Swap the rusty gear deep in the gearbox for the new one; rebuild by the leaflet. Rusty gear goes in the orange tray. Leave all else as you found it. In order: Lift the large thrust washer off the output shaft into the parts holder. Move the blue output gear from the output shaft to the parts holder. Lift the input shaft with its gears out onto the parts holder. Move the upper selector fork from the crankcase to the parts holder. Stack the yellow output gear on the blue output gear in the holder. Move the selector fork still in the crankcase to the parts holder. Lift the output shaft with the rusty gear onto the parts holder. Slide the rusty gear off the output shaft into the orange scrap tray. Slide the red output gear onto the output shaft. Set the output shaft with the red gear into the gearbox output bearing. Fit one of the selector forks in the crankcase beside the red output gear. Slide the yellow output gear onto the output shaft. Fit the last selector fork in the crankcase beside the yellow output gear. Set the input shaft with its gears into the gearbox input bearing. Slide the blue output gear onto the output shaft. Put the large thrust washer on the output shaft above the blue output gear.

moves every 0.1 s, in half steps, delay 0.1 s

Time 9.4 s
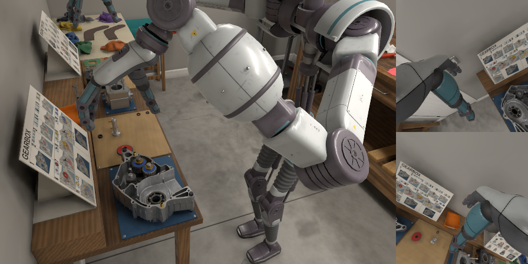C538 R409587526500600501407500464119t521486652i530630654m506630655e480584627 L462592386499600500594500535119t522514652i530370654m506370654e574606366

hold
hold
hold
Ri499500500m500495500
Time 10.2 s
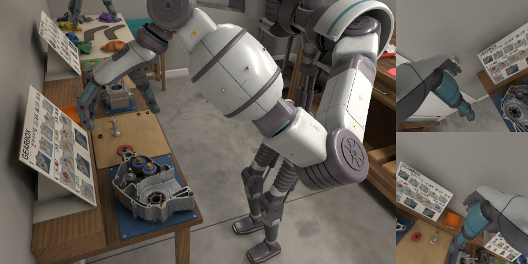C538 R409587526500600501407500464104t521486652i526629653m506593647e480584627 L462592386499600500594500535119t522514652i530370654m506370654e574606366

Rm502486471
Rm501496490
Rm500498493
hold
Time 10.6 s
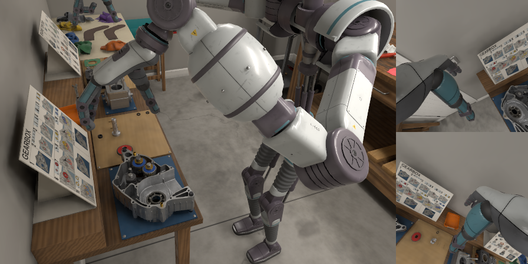C538 R409587526500600501407500464085t521486652i521629653m508555598e480584627 L462592386499600500594500535119t522514652i530370654m506370654e574606366

hold
hold
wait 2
R501502496498500500500
R504506491494500497500
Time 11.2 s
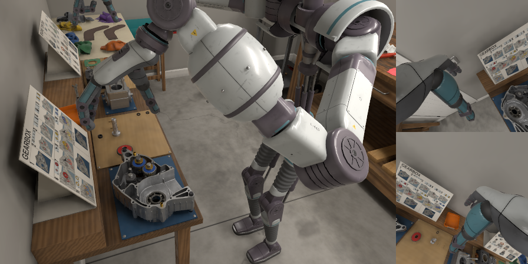C538 R409587526500600500407500464085t521486652i521629653m508554593e480584627 L462592386499600500594500535119t522514652i530370654m506370654e574606366

R507510481493500495500
R511514474489502492500e498504498
R514516466484502489500e500502500
R520518459480502486500e500506500
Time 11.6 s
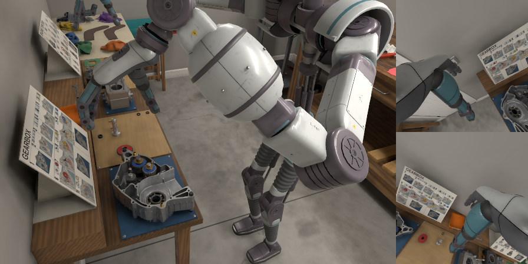C538 R411590520505600492406502465085t521486652i521629653m508554593e480585627 L462592386499600500594500535119t522514652i530370654m506370654e574606366

R523522451477504484500e498512498
R528526446475504481500e499514496
R531524441472506477500e499516496
R536520433467508472500e501516496
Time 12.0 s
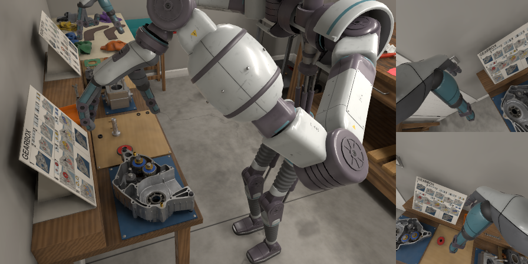C538 R418594508518595474406509467085t521486652i521629653m508554593e480588626 L462592386499600500594501535119t522514652i530370654m506370654e574606366

R541524430466508465500e501520496
R545520429462510463500e501520496
R548514427461514456500e501522496
R550514428460516450500e499524496
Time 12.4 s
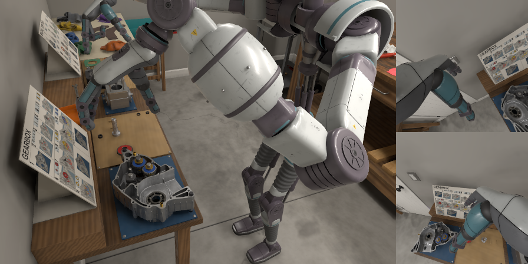C538 R427598494536580453408523469085t521486652i521629653m508554593e479590625 L462592386499600500594500535119t522514652i530370654m506370654e574606366

R550508428461518444500e499526496
R549504430460520438500e501528494
R547496431460522432500e503528494
R542492434463524426500e503530494
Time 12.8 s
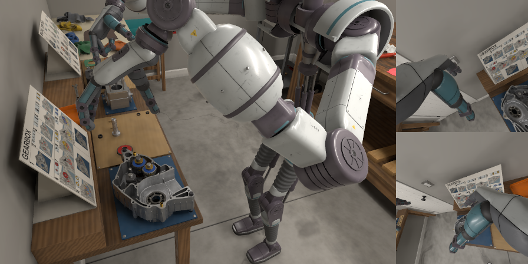C538 R438598477554544428419551471085t521486652i521629653m508554593e479596624 L462592386499600500594500535119t522514652i530370654m506370654e574606366

R535494439464524420500e501534492
R526492446465526414500e503534494
R512492453468528409500e505532495
R504496458471528401500e505534493
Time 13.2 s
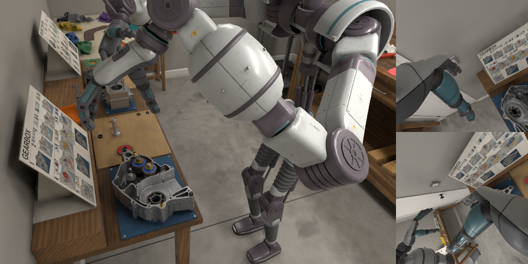C538 R445593464550492414454582466085t521486652i521629653m508554593e480602622 L462592386499600500594500535119t522514652i530370654m506370654e574606366

R492502464474528398500e505536493
R483512469474528394500e506538491
R473518471475528392500e506538491
R464524473475528390500e504536489
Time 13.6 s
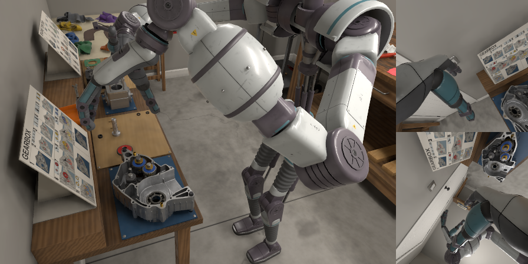C538 R440593456501449414520585451085t521486652i521629653m508554593e481611620 L462592386499600500594500535119t522514652i530370654m506370654e574606366

R457530478476530388500e503534484
R453532479476530388500
R453530481474530394500
R454530484473532402500
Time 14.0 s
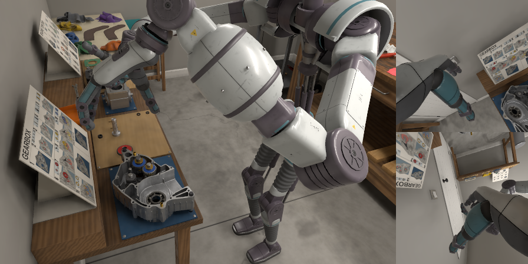C538 R429598452449455427557546432085t521486652i521629653m508554593e481616617 L462592386499600500594501535119t522514652i530370654m506370654e574606366

R458530486474532408500
R464528487473532414500
R469528490474532420500e496520467
R477534494475532424500e494516466
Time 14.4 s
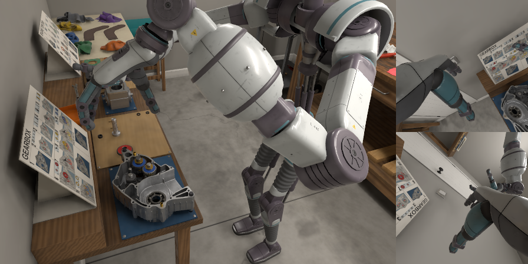C538 R418607450413496451549487414085t521486652i521629653m508554593e480622609 L462592386499600500594500535119t522514652i530370654m506370654e574606366

R484536497476532429500e496516467
R494546497478532429500e496518465
R502548498478532431500e496516465
R510550500480532433500e498516465
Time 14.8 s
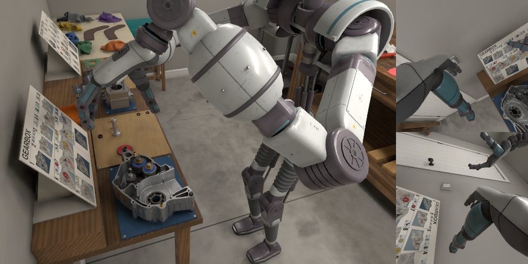C538 R416618451412536469512455412085t521486652i521629653m508554593e479626602 L462592386499600500594500535119t522514652i530370654m506370654e574606366

R518554501483532436500e498516465
R526554503485532438500e498514467
R532556504486530441500e498514467
R536552504488530445500e499514469
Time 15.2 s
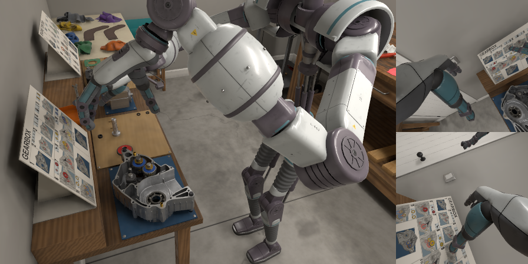C538 R420630451428567480475448418085t521486652i521629653m508554593e479628597 L462592386499600500594500535119t522514652i530370654m506370654e574606366

R540548505491532450500e499512469
R546546506494530452500e499510469
R547542509496530455500e499510471
R547538509497528459500e499510473
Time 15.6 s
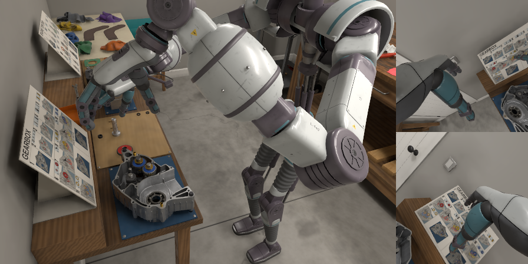C538 R430641453453588488441459431085t521486652i521629653m508554593e479631591 L462592386499600500594500535119t522514652i530370654m506370654e574606366

R545534510501526464500e500508476
R545530512502524468500e500508476
R543524512501524470500e500506478
R541526511503522474500e500506480
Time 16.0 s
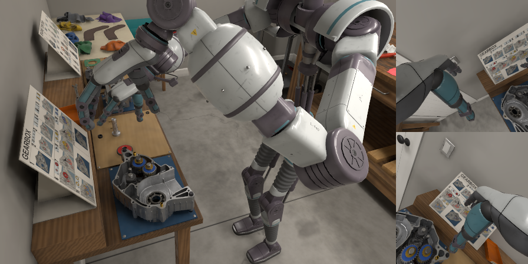C538 R442650456478597494418478447085t521486652i521629653m508554593e480634585 L462592386499600500594500535119t522514652i530370654m506370654e574606366

R537520509504520476500e500504480
R535516508504516480500e501504482
R531512510503514482500e501504486
R526512511505514485500e500504488
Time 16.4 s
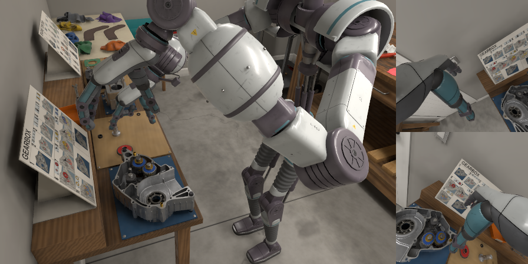C538 R450653459493600497410492457085t521486652i521629653m508554593e480635582 L462592386499600500594500535119t522514652i530370654m506370654e574606366

R521508508504512489500e500502488
R515504505503508492500e499500492
R511504504503504494500
R508502501501502496500
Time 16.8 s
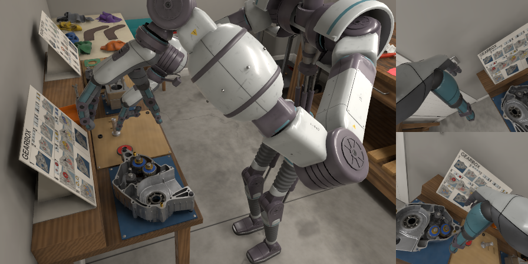C538 R454655460499600500407499463085t521486652i521629653m508554593e480636581 L462592386499600500594500535119t522514652i530370654m506370654e574606366

R504500501500502498500
hold
hold
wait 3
R496516499t500501500i500495501
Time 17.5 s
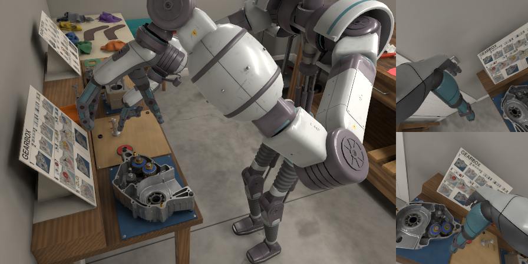C538 R455655460500600500407500464085t521486652i521629653m508554593e480636580 L462592386499600500594500535119t522514652i530370654m506370654e574606366

R492536497t500504501i500489502
R489560496t500507501i500487501
R487572496t500509501i500488501
R485580495t500510500i500490500e517526509
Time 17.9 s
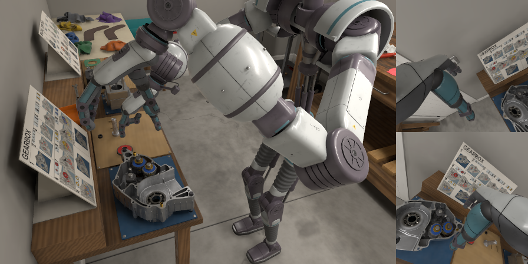C538 R453664459500600500407500464072t522492653i521616654m508554593e482639581 L462592386499600500594500535119t522514652i530370654m506370654e574606366

R485576495t500510500i500490500e515522509
R489562496t500510500i500490495e513518506
R492546497t500510500i501490489
R494522497t500509499i502491485
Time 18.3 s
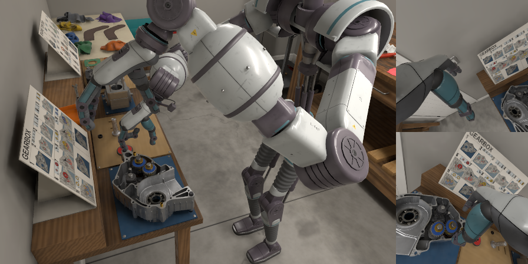C538 R450679458500600500407500464050t522507653i522599649m508554593e485644582 L462592386499600500594500535119t522514652i530370654m506370654e574606366

R500508500t501510492i503491486
Rt502511484i502496492
Rt502510482i501496497
Rt500509488
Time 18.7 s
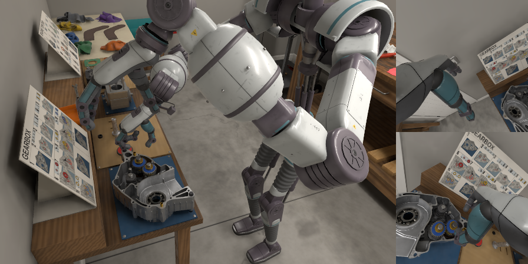C538 R450680458500600500407500464032t524520641i525591635m508554593e486645582 L462592386499600500594500535119t522514652i530370654m506370654e574606366

Rt500504495
Rt500502499i500499500
Rt500501500
Rt500497502
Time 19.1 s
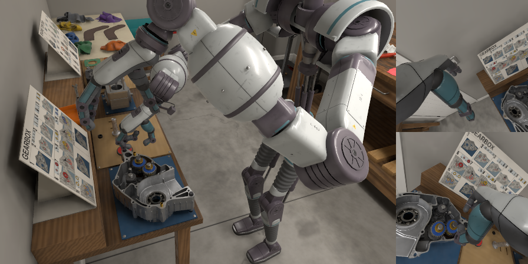C538 R450680458500600500407500464025t524526633i525589635m508554593e486645582 L462592386499600500594500535119t522514652i530370654m506370654e574606366

Rt500501500
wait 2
R498516500
R498532502
R498546502
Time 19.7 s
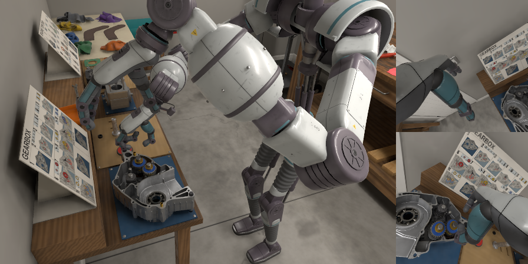C538 R450682458500600500407500464024t524527633i525589635m508554593e486645582 L462592386499600500594501535119t522514652i530370654m506370654e574606366

R496548501
R498546502
R500540502
R498534502500498502500e505508507
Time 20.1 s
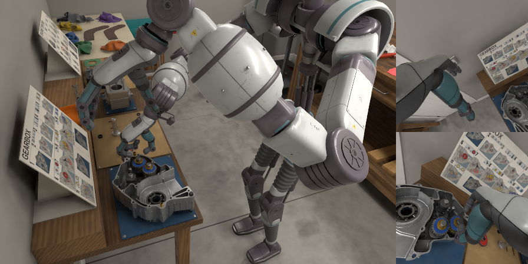C538 R449692459500600500407500464024t524527633i525589635m508554593e489649583 L462592386499600500594500535119t522514652i530370654m506370654e574606366

R500532500e505506505
R500530500e506508503
R500526498
R500518500
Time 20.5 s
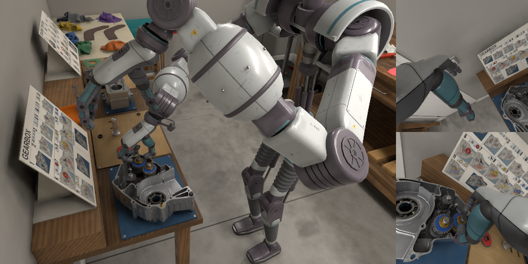C538 R449698459499600500407499463024t524527633i525589635m508554593e490651584 L462592386499600500594501535119t522514652i530370654m506370654e574606366

hold
hold
Rt500502500i500498500
Rt500505500i500495500
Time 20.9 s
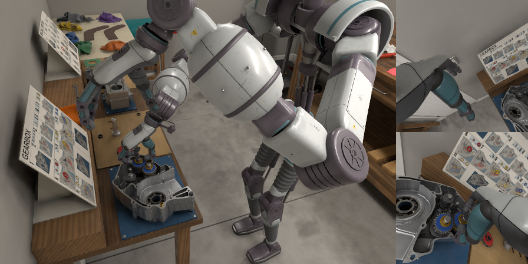C538 R449699459499600500407499463023t524528633i525588635m508554593e490652584 L462592386499600500594500535119t522514652i530370654m506370654e574606366

Rt500508500i501492500
Rt500510500i501490500
Rt500508500i501493500
Rt500496499i500500499
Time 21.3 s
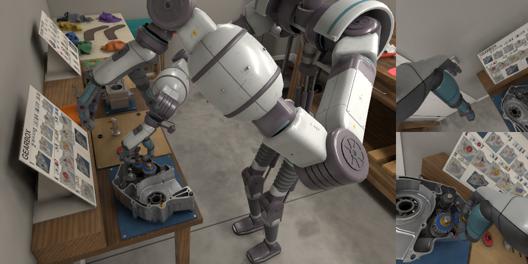C538 R449699459499600500407499463013t524534634i526581636m508554593e490652584 L462592386499600500594500535119t522514652i530370654m506370654e574606366

Rt500498498i500498498m500500498
Rm501500497
Rt500502499i500496499m501500497
Ri500497500m500500497
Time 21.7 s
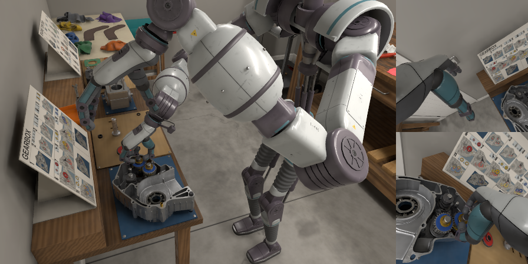C538 R449699459499600500407499463014t524532633i526579634m509554591e490652584 L462592386499600500594500535119t522514652i530370654m506370654e574606366

hold
Rt500502500i500496500
Rm500500499
Ri501496499
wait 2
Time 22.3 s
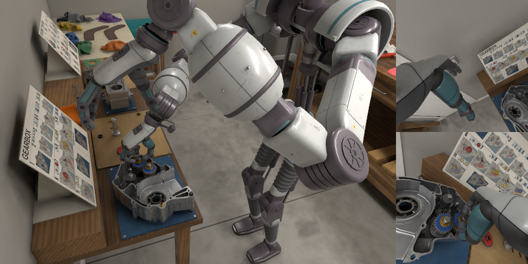C538 R449699459499600500407499463012t524534633i526579635m508554588e490651584 L462592386499600500594500535119t522514652i530370654m506370654e574606366

hold
R500502500
R500500500
R500498500
R500494500
R500490500
R500480502m500500499
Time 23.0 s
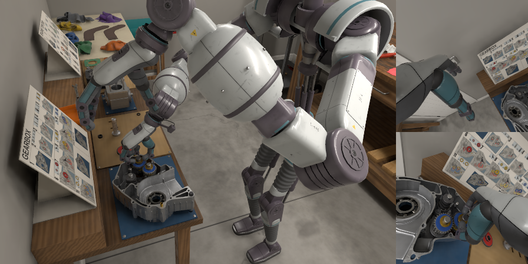C538 R449699459500600500407500463011t524534633i527578635m508554588e490651584 L462592386499600500594500535119t522514652i530370654m506370654e574606366

R502474502m500500498
R500464502m500500498
R500462510m500500498
R498478542e496486542
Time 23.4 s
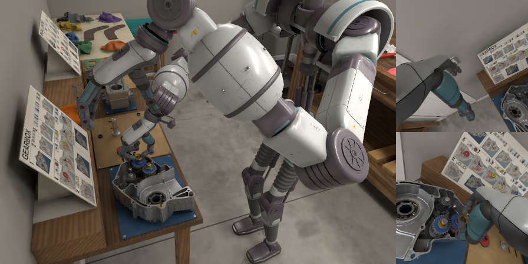C538 R449692459499600500407499463011t524534633i527578635m508554586e489649584 L462592386499600500594500535119t522514652i530370654m506370654e574606366

R496504577e507490576
R492520598500502498500e515492594
R494524603e521492597
R492526600e525490596
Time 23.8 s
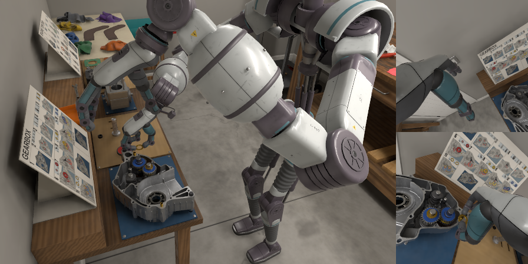C538 R448692472499600500407500464011t524534633i527578635m509554585e490648597 L462592386499600501594500535119t522514652i530370654m506370654e574606366

R495536593e529492589
R495544574e528496570
R496552554e526502549
R498562536e521508528
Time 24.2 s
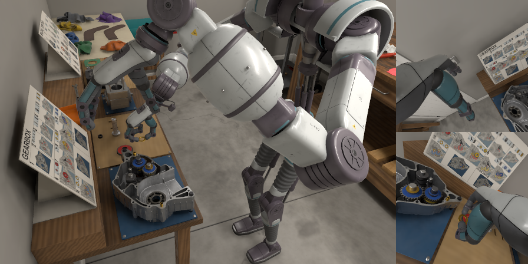C538 R447699491500600500407500464011t524534633i527578635m509554585e496646615 L462592386499600500594501535119t522514652i530370654m506370654e574606366

R498568522e520516516
R500568510e518520503
R501568504e515522497
R500554500i500496498
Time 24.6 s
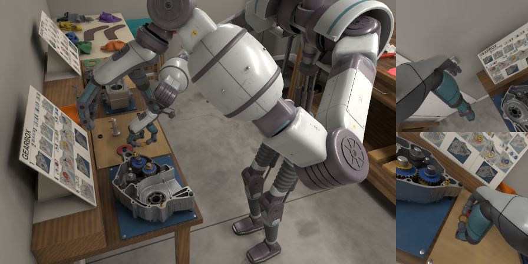C538 R447715497501600500407501464011t524534633i527578635m509554585e501650618 L462592386499600500594500535119t522514652i530370654m506370654e574606366

R500542500
R500522500
hold
hold
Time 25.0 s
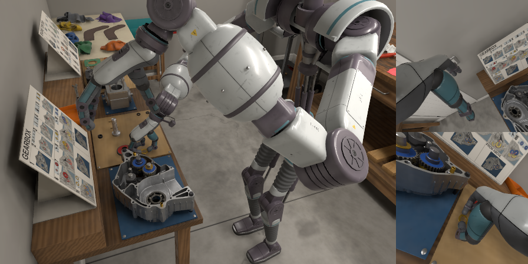C538 R447722497500600500407500464011t524534633i526578635m509554585e502652618 L462592386499600500594501535119t522514652i530370654m506370654e574606366

hold
R500502498
R500508498
R500510500
